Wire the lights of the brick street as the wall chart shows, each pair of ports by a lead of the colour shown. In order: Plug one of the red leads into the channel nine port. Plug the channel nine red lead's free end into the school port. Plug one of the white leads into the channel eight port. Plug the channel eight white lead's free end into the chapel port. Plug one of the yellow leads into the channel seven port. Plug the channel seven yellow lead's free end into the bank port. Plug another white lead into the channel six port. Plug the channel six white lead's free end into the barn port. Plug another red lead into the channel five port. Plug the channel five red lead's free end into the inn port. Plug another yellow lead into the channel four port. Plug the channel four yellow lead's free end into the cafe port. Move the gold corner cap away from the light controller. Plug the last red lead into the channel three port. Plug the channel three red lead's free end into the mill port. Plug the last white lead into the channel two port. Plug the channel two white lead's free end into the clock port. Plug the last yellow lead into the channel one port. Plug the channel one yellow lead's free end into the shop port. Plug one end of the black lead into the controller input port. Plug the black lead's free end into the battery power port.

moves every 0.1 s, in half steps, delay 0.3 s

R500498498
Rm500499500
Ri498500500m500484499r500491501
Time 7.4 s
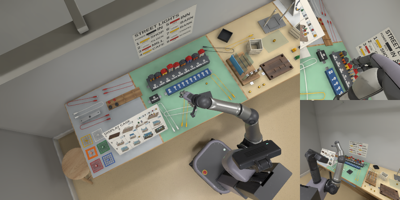C574 R524831341500600500427500569081t513490603i518589604m503590605r489590602e610814312

Ri496500500m500463488r500464495
Ri496500500m501453468r502446473
Ri497500500m502465463r502457456
Rr502480461
Rr501497479
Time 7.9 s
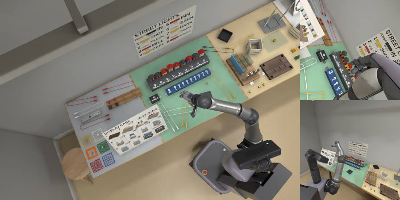C574 R524831341500600500427500569073t513490603i515589604m503562599r489565601e610814312

Rm500498494
Rm500500496r500500497
R500500498m500500497
hold
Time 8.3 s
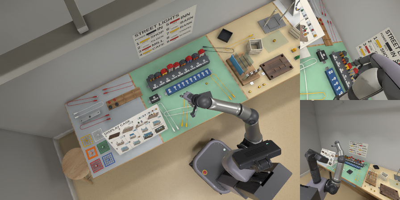C574 R524831341500600500427500569061t513489603i513589604m505537566r492533558e610814312

Re506490502
Re508484504
Re510476504
Re512472507
R498502496e512468507
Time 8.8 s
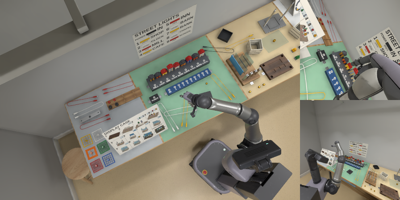C574 R524831341500600500427500569061t513489603i513589604m505536563r492533556e610814312

Re514464509
Re514460509
Re514456509
Re514452509
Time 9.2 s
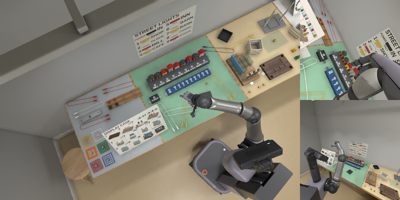C574 R524831341500600500427500569061t513489603i513589604m505536563r492533556e612810313

Re514450509
Re512448509
Re510448508
Re508448508
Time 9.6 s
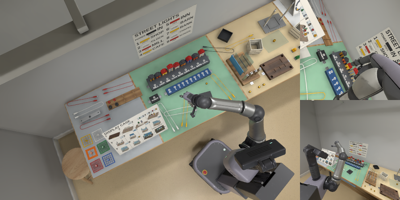C574 R523831341500600500427500569061t513489603i513589604m505536563r492533556e614803314

Re506448508
Re506448508
Re504448508
Re502448506
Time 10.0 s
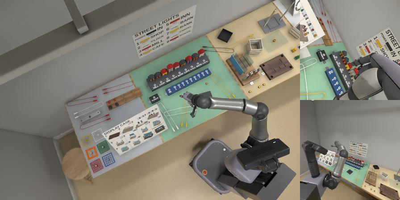C574 R523831341500600500427500569061t513489603i513589604m505536563r492533556e615794316

R500498498e500448506
Re498448504
Re496448504
Re494450504
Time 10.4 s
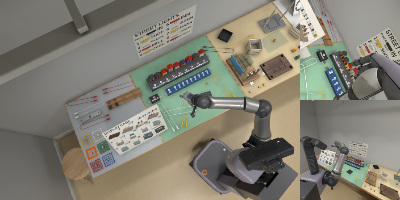C574 R523831341500600500427500569061t513489603i513589604m505536563r492533556e616786317

Re494452504
Re494458504
Re494464504
Re494470502
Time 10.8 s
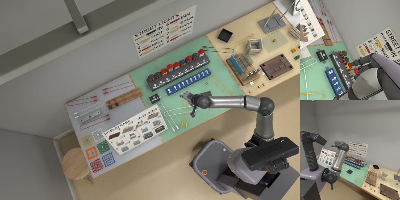C574 R524831341500600500427500569061t513489603i513589604m505536563r492533556e615777318

Re494474502
R500496498
R500496498e498484500
Re498490500
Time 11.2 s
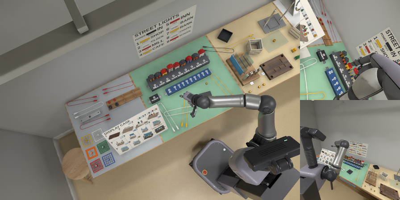C574 R524831341500600500427500569061t513489603i513589604m505536563r492533556e614771318

hold
hold
hold
hold
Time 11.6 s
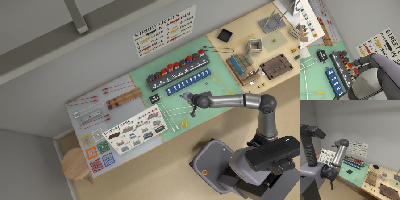C574 R524831341500600500427500569061t513489603i513589604m505536563r492533556e614768319

B503502504
B510506513
B520512524
B528517534
B535522543
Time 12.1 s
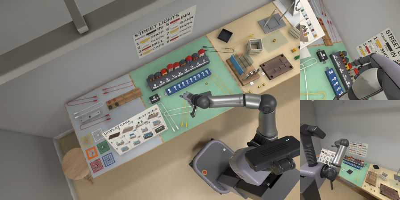C574 R523831341500600500427500569061t513489603i513589604m505536563r492533556e613768319

B542527551
B547531559
B551534565
B554536569
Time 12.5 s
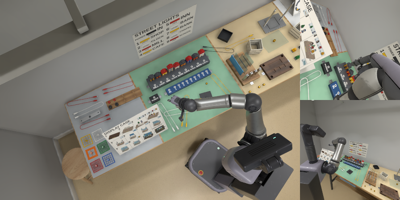C574 R501831334500600500421500561061t513489603i513589604m505536563r492533556e592768320

B556537571
B556538571
B555537570
B553535568
